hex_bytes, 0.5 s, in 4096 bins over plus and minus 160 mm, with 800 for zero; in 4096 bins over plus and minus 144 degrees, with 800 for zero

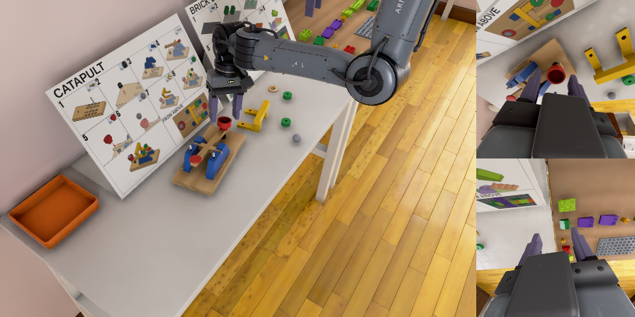R 261 644 1296, 0 100 0, 49 0 87, 60. L -32 691 796, -8 98 -19, 93 14 34, 54. Base. Camera 782, 0 73 68, 100 -1 0

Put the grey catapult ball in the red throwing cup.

8008008008008008005C9627C2B7687BF82C6FF84A800800800
